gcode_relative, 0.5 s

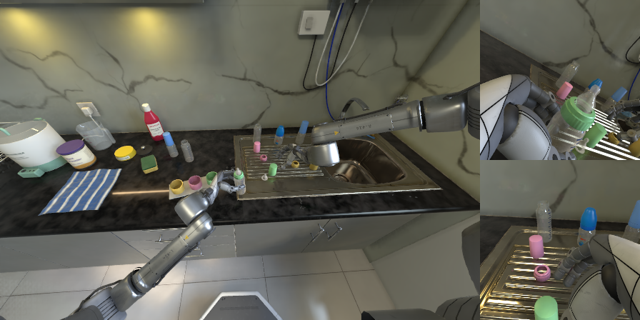R 656 -198 942, 11 53 -84, 98 -18 1, 58, tips 13 14 134, 26 88 135, 7 87 135, -11 43 71. L 550 -16 936, 20 -92 -35, -98 -21 -3, 31, tips 15 -26 133, 26 -72 135, 7 -75 135, -10 -75 131. Camera 136 -4 1470, 71 -2 -70, -3 -100 0

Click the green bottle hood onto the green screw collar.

T1 G91 G1 X2.3 Y8.4 Z-22.5 A0.0 B0.0 C0.0 S47.9
T1 M100 (thumb) 1.4 4.3 0.0
T1 M100 (index) -0.3 -4.6 0.0
T1 M100 (middle) 0.0 -5.4 0.0
T2 G91 G1 X0.0 Y0.6 Z0.1 A0.0 B0.0 C0.0 S16.1
T2 M100 (thumb) 1.0 -0.1 0.1
